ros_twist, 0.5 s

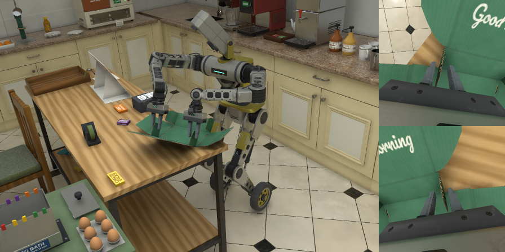R 585 -56 877, 33 8 -94, 21 -98 -1, 30. L 540 172 874, 33 7 -94, 21 -98 0, 30. Base. Camera 1684 1322 1781, -62 -63 -46, -68 73 -8

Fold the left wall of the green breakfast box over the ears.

right_twist: {linear: {x: -0.001, y: 0.001, z: -0.002}, angular: {x: 0.00, y: 0.00, z: 0.00}}
right_gripper: {position: 0.025}
left_twist: {linear: {x: 0.000, y: 0.000, z: -0.001}, angular: {x: 0.00, y: 0.00, z: 0.00}}
left_gripper: {position: 0.025}
cmd_vel: {linear: {x: 0.000, y: 0.000}, angular: {z: 0.000}}
